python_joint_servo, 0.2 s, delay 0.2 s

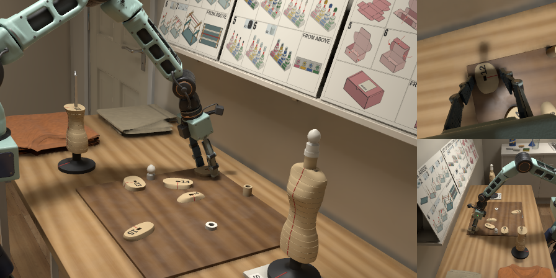R joints -17 55 -19 90 42 21 -31, 672 34 33, 35 1 -94, 3 -100 0, 71. Torso joints 394. Base. Camera -115 -1189 634, 51 79 -33, 85 -52 7
arm.servo_j([-0.289, 0.964, -0.336, 1.567, 0.732, 0.361, -0.545])
arm.gripper.move(0.071)
torso.move(0.394)
base.move(0.000, 0.000, 0.000)

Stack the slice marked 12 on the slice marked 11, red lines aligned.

arm.gripper.move(0.049)
